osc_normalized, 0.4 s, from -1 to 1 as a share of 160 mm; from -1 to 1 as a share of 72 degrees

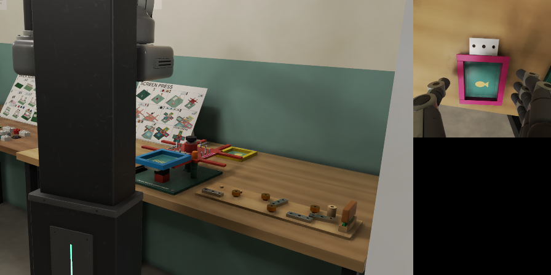R 451 327 859, 0 0 -100, -12 -99 0, 141, tips 0 -83 176, 30 81 178, 0 81 178, -30 81 178. Base. Camera -848 -532 1267, 92 31 -22, 33 -94 5

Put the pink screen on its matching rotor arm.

[0.003, -0.006, -0.220, -0.007, 0.000, 0.000, -0.85, 0.000, 0.000, 0.000, 0.000, 0.000, 0.000, 0.000, 0.000, 0.000, 0.000, 0.000, 0.000, 0.000, 0.000, 0.000]
